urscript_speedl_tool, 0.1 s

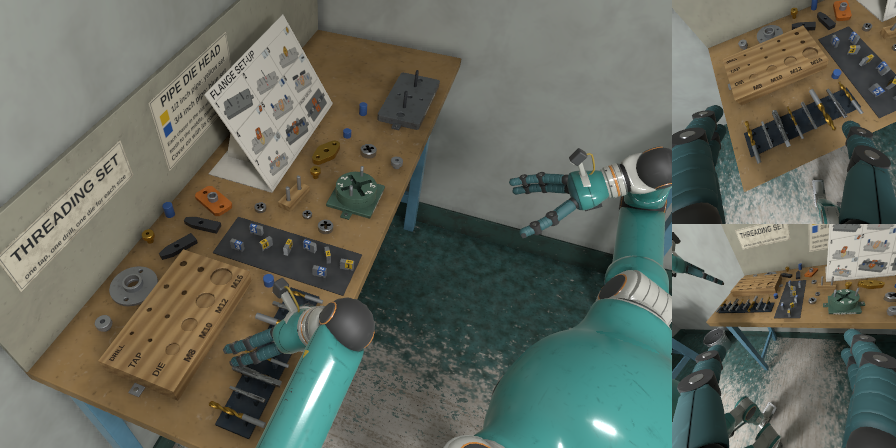R 361 737 715, -88 48 6, 15 16 98, 126, tips 0 -75 146, 12 74 147, -12 74 147. L -107 781 468, -52 75 41, 73 14 67, 126, tips 0 75 145, 12 -74 147, -12 -74 147. Base. Camera 980, 0 74 67, 100 0 0

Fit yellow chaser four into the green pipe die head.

speedl(in_tool([0.000, 0.000, 0.000, 0.00, 0.00, 0.00]), a=5) # right
rq_move(0) # right
set_thumb([0.000, 0.000, 0.000]) # right
set_index([0.000, 0.000, 0.000]) # right
set_middle([0.000, 0.000, 0.000]) # right
speedl(in_tool([0.000, 0.000, 0.000, 0.00, 0.00, 0.00]), a=5) # left
rq_move(0) # left
set_thumb([0.000, 0.000, 0.000]) # left
set_index([0.000, 0.000, 0.000]) # left
set_middle([0.000, 0.000, 0.000]) # left
set_base([0.297, -0.022, 0.10])
